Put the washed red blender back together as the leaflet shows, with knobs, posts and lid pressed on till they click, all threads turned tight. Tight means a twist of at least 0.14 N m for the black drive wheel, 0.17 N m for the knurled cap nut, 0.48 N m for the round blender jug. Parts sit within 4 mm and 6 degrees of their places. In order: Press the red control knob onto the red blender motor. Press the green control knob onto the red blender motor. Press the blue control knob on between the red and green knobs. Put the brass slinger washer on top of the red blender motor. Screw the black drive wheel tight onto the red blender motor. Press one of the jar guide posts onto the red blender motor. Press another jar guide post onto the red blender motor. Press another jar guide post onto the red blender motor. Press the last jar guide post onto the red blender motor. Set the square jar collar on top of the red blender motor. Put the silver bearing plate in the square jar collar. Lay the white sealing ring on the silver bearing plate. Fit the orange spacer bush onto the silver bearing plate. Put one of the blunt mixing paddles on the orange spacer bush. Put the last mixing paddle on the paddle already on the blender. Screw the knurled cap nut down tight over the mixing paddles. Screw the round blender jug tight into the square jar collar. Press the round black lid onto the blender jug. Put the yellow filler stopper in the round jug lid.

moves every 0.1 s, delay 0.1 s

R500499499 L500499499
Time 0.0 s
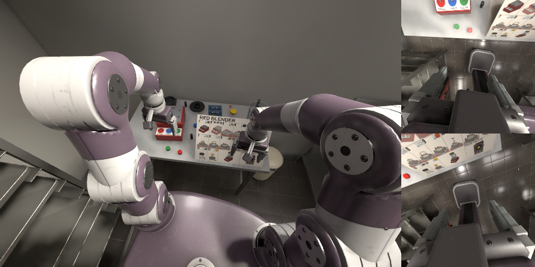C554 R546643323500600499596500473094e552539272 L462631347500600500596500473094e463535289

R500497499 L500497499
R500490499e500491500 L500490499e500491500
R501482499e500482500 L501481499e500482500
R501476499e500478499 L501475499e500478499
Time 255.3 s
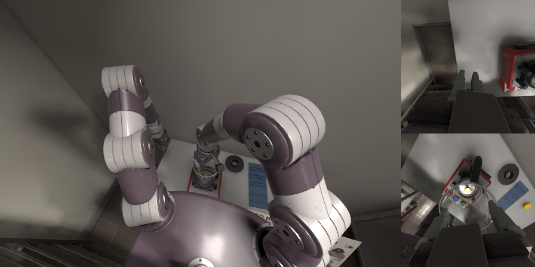C554 R507660321501600500593499537089e530549285 L449684357500600500587500451017e454562330

R501500499501552500500
R501500499500552500500
R501500498500552500500
R500500498500552500500
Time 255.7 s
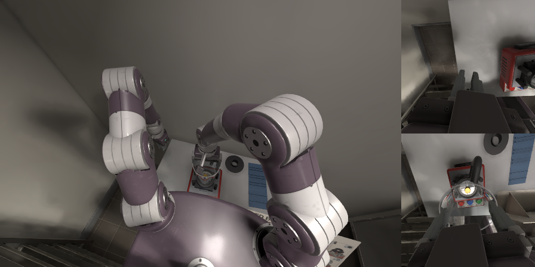C554 R507660321501600499595499468089e530549285 L449684357500600500587500451017e454562330

R500500498500553500500
R500500498500553500500
R500500498500550500500
R500500498500541500500
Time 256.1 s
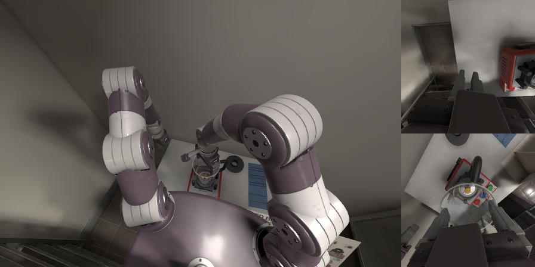C554 R507660321501600499544499410089e530549285 L449684357500600500587500451017e454562330

R500500498500530500500
R500500499500516501500
R501499499500506501500
hold
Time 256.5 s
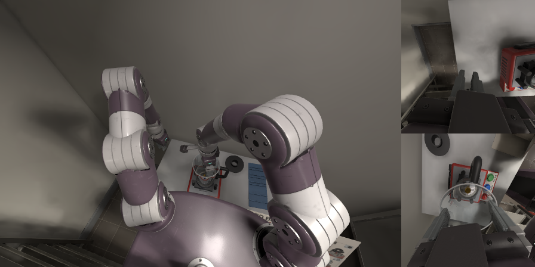C554 R507660321500600499519499402089e530549285 L449684357500600500587500451017e454562330

R500499499
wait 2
R500499499500499500500
R500499499500496500500
hold
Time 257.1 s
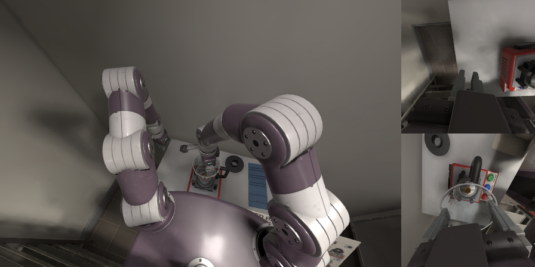C554 R507660321501600499521499402089e530549285 L449684357500600499587500451017e454562330

hold
hold
hold
R501499498500503500500
R501499498500505500500
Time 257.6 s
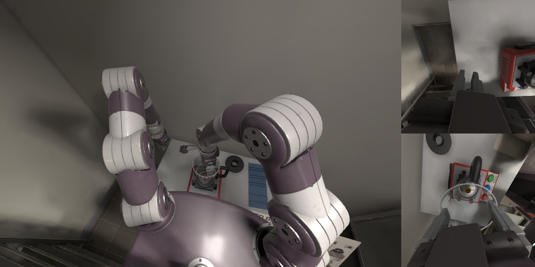C554 R507660321500600499521499402089e530549285 L449684357500600500587500451017e454562330

R500499498500506500500
R500499499500507500500
hold
hold
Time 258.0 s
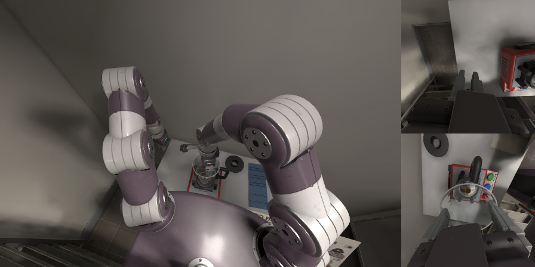C554 R507660321500600499515499401089e530549285 L449684357500600500587500451017e453562330

R500499499500503500490
R500499499500503500490
R501500498500502500497
hold
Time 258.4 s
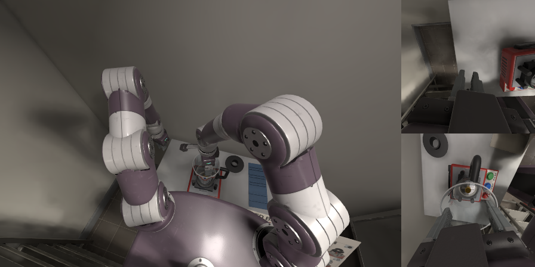C554 R507660321501600499513499401076e530549285 L449684357500600500587500451017e454562330

R502497498
R502487499
R505476502501498500500
R515473510501493500500
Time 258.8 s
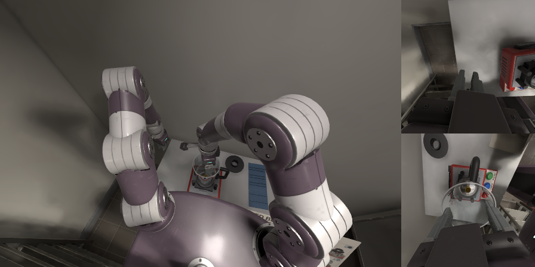C554 R508655322500600500514500401076e533546282 L449684357500600499587500451017e454562330

R527477519500489500500
R539492528500486500500
R547509533500484500500
R549520535500482499500
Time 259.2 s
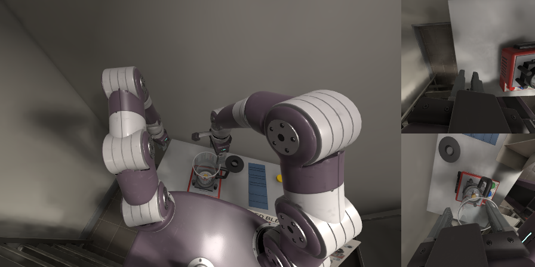C554 R523651333499600500534500406076e540546287 L449684357500600500587500451017e454562330

R548525535500480499500
R547529533500480499500
R545532531501479499500
R542538528501478500500
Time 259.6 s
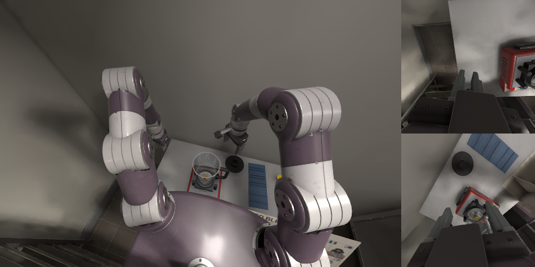C554 R542663348500600499560499420076e548556301 L449684357500600500587500451017e454562329

R537545525501478500500
R531552520501479499500
R524557515501479499500
R515561510502479500500
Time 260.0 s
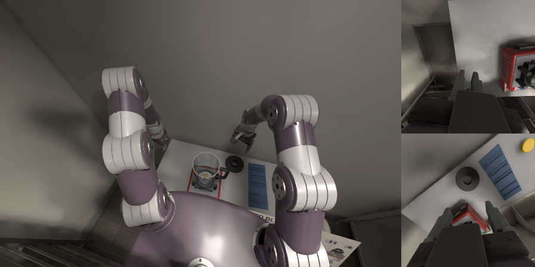C554 R555685358500600498583499444076e555574315 L448684357500600500587500451017e453562329

R509563505502480500500
R504564500501481499500
R501563498501482499500
R500560498501483500500
